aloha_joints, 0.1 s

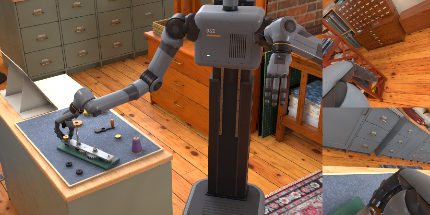R joints 2 23 27 81 -12 -74 63, 414 -668 71, 0 0 -100, 5 -100 0, 21, tips 17 28 124, 25 66 125, 6 66 124, -13 42 58. L joints 43 65 -19 129 59 -98 53, 561 216 436, 0 1 -100, -100 1 0, 96, tips 17 13 122, 29 -106 123, 6 -107 125, -18 -107 121. Torso joints 721. Base. Camera 1977 252 1094, -85 -26 -45, -27 96 -3
[0.745, 1.127, -0.326, 2.250, 1.022, -1.706, 0.933, 1.00, 0.017, 0.013, 0.122, 0.029, -0.106, 0.123, 0.006, -0.107, 0.125, -0.018, -0.107, 0.121, 0.031, 0.408, 0.472, 1.409, -0.215, -1.296, 1.106, 0.22, 0.017, 0.028, 0.124, 0.025, 0.066, 0.125, 0.006, 0.066, 0.124, -0.013, 0.042, 0.058, 0.721, 0.000, 0.000, 0.000]

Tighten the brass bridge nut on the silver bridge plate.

[0.747, 1.127, -0.325, 2.252, 1.024, -1.710, 0.935, 1.00, 0.017, 0.013, 0.122, 0.029, -0.106, 0.123, 0.006, -0.107, 0.125, -0.018, -0.107, 0.121, -0.118, 0.479, 0.451, 1.518, 0.075, -1.104, 0.731, 0.26, 0.017, 0.026, 0.124, 0.025, 0.068, 0.125, 0.006, 0.069, 0.124, -0.013, 0.042, 0.058, 0.720, 0.000, 0.000, 0.000]
